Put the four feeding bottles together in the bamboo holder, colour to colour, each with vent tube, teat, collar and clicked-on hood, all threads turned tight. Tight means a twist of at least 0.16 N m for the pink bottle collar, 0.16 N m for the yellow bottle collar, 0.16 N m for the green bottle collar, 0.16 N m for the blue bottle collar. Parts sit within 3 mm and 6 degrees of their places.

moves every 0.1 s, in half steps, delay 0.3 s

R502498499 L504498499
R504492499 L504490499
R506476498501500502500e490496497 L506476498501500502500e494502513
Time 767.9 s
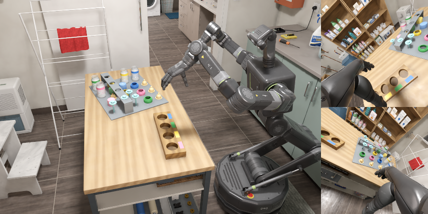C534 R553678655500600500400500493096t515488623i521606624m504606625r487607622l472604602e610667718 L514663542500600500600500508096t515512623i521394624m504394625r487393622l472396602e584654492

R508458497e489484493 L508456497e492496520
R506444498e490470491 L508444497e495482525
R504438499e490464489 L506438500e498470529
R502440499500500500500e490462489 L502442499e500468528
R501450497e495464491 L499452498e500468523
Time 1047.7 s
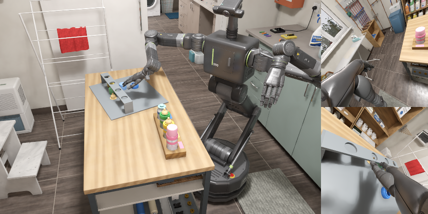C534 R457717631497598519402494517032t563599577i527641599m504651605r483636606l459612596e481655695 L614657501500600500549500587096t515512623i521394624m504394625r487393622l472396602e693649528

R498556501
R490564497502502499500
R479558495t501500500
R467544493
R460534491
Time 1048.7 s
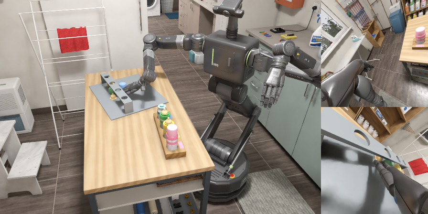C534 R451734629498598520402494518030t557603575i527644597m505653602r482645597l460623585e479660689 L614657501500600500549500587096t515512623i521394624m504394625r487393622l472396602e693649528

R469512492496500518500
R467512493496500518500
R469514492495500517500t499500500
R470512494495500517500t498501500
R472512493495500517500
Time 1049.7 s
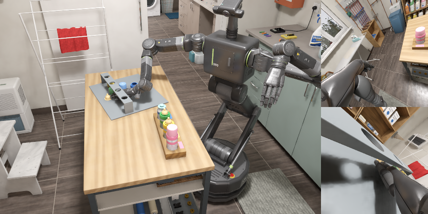C534 R434743625475596514406473519029t556604575i527644597m505653602r482645597l460623585e478666682 L614657501500600500549500587096t515512623i521394624m504394625r487393622l472396602e693649528

R561468516507500467500
R561466516507500472500t498501500e503472525
R559462514504500482500t498501500
R559458514503500490500
R554450514t501500500
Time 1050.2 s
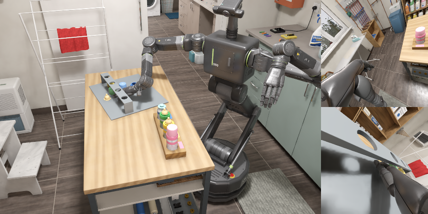C534 R442739627489598518403486519030t557603574i527644597m505653602r482645597l460623585e479663686 L614657501500600500549500587096t515512623i521394624m504394625r487393622l472396602e693649528

R545436511t501500500
R529428509
R514432503t501499500
R503448501
R500472500t499500500
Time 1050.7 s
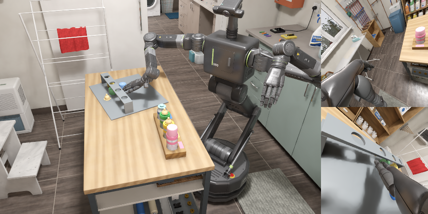C534 R456728631497598519402493519029t556604574i527644597m505653602r482645597l460623585e480658692 L614657501500600500549500587096t515512623i521394624m504394625r487393622l472396602e693649528

Rt499500500
hold
hold
Rt503499501i500499502
Rt518484510i499491509m500495505r501494506l500499501
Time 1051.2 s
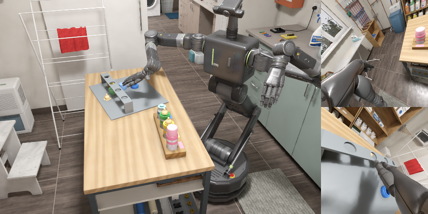C534 R458717631497598520402494519029t555604574i527644597m505653602r482645597l460623585e481655695 L614657501500600500549500587096t515512623i521394624m504394625r487393622l472396602e693649528

Rt522456528i498478519m501481514r502457523l502482514
Rt503427544i497469523m501464521r506412508l510441516
Rt461410542i498477516m501462517r507408470l517421488
Rt444428525i499482510m501473509r505440450l514438462
Rt452454506m501487502l512474463
Rt475478497r501497487l506497482
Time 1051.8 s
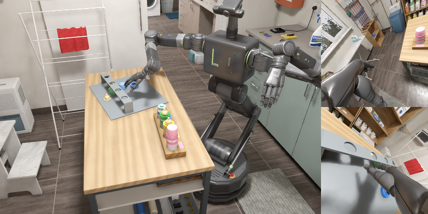C534 R458717631497598520402494519049t577565600i525624614m505634617r485600620l464601601e481655695 L614657501500600500549500587096t515512623i521394624m504394625r487393622l472396602e693649528

Rt489490497r500499494l502500493
R497486499t496505500i500492501m500494500r500500496l501501495
R497458499502502499500t498512501i500486501m500489500
R475440495503504497500i500486501m500487501l500500499
R428446490503506497500t500511500i500488500m500487500
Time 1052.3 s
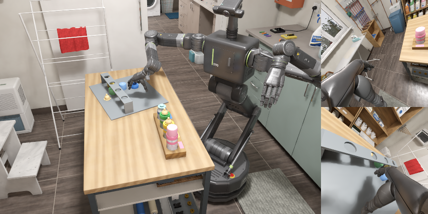C534 R458717631497598520402494519096t517489624i524606624m507607625r490540570l479539563e481655695 L614657501500600500549500587096t515512623i521394624m504394625r487393622l472396602e693649528

R386466485505508496500t500511500i500488500m500488500
R365484480505508496500t500511500i500489500m500488500
R356496479505508496500t500504500i500495500m500494500e483490436
R356500479503508497500t500503500i500497500m500495500
R361508481503508497500t500503500m500496500
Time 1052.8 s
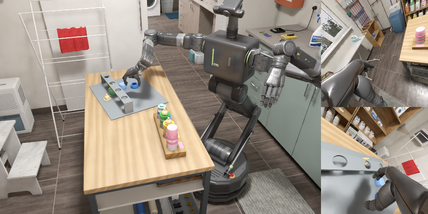C534 R446707630501598522403496522067t515506625i524586625m506589625r490540567l479539560e480652692 L614657501500600500549500587096t515512623i521394624m504394625r487393622l472396602e693649528

R374524483504508499500
R399540486504506499500t500501500i500498500m500499500
R440548493502504499500t501511499i499493500m500494499r500501498l500500498
R474548499501504502500t500500499i500499500m500499500r500500499l501500500
R494534502t499500500i500501500m500501500l500500501
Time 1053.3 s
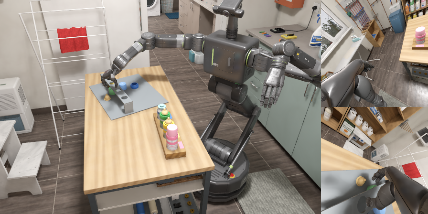C534 R412708625508596525404500529051t515513625i524580625m506579625r490540567l479539560e476652671 L614657501500600500549500587096t515512623i521394624m504394625r487393622l472396602e694649529

R499518503t499496500r500500501l500500501
Ri500502500
R500500500500500500500
R500498500
hold
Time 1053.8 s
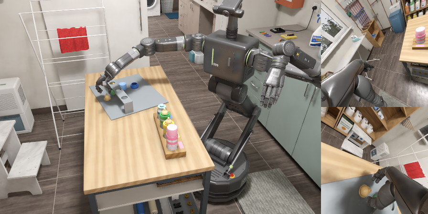C534 R404718624509596526405500532048t515515624i524578625m506579625r490540566l479539560e476657662 L614657501500600500549500587096t515512623i521394624m504394625r487393622l472396602e694649529

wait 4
R501498504
hold
hold
hold
R503516508
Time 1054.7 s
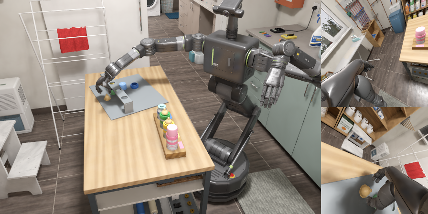C534 R404718624509596526405500532049t515515624i524579625m506579625r490540566l478539560e476657661 L614657501500600500549500587096t515512623i521394624m504394625r487393622l472396602e694649529

R503532514
R502542516
R501538515
R502534512
R504530511
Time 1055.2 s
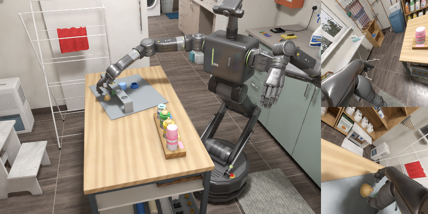C534 R404722625509596526405500532049t515515624i524579625m506579625r490540566l478539560e476658663 L614657501500600500549500587096t515512623i521394624m504394625r487393622l472396602e694649529

R505518507
hold
hold
hold
Rt500505500i500495500m500495500
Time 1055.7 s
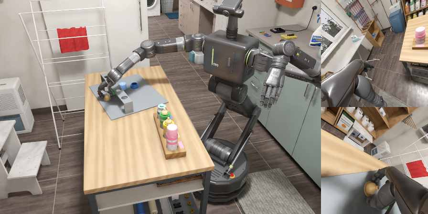C534 R405729628509596526405500532049t515515624i524579625m506579625r490540566l478539560e476662664 L614657501500600500549500587096t515512623i521394624m504394625r487393622l472396602e694649529

hold
Rt500505500i500495500m500495500
Rt500504500i500495500m500495500
Rt500504500i500495500m500495500
Ri500495500m500495500
Rt500504500i500495500m500495500
Rt500504500i500494500m500495500
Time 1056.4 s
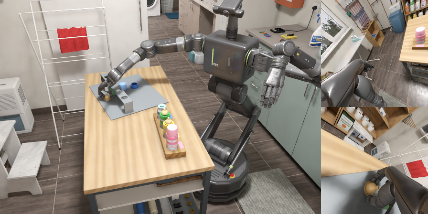C534 R405729628509596526405500532038t515520624i524573626m506573625r490540566l478539560e476662664 L614657501500600500549500587096t515512623i521394624m504394625r487393622l472396602e694649529

Rt500499500i500499500m500495500
Rt500502500i500498500m500499500
Rt501507499i499497499m500499499r500500499l500500499
Rt501513497i499495498m500498498r500500497l501500497
R500484500500498500500t501510498
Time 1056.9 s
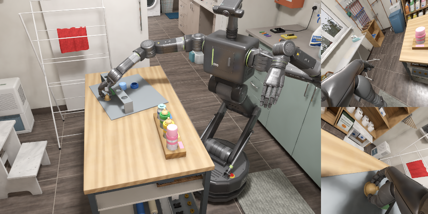C534 R405729628509596526405500532030t515521625i524567626m506566626r490540566l478539560e476662664 L614657501500600500549500587096t515512623i521394624m504394625r487393622l472396602e694649529

R500458500500494500500t501509498i500494499m500496499r500500497
R504424499500484500500m500495499r500500497l501500497
R513396495500474500500i499493499
R535392480500464500500t500509498r500500497
R567410456500460500500t501511498r500500497l500500498
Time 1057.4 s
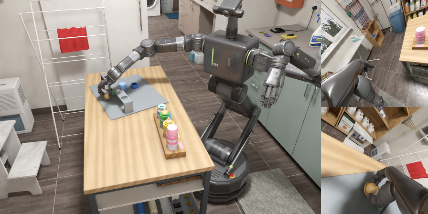C534 R405724627508596526404500529028t515524624i524567626m507567625r490540563l479539557e476660665 L614657500500600500549500587096t515512623i521394624m504394625r487393622l472396602e694649529

R593442435500460500500t501512497i499493498m499495498l500500498
R607466426502462499500t501513497r500501497l500501498
R613480424501464497500
R612484422499466498500l500501499
R612486422499466498500r500501499l500501499
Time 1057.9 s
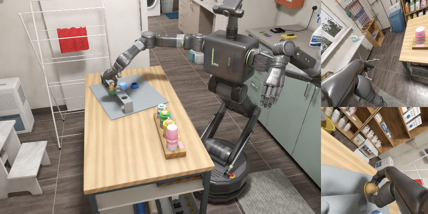C534 R418704618499596528400499499027t515524624i524567626m506566625r490540559l479539553e476651677 L614657501500600500549500587096t515512623i521394624m504394625r487393622l472396602e694649529

R612486422499466498500e497484469
R614486422499466498500e497486456
R613486424499466498500r499501499l500501499e497490452
R611488425501466497500e499490445
R611484425499466498500
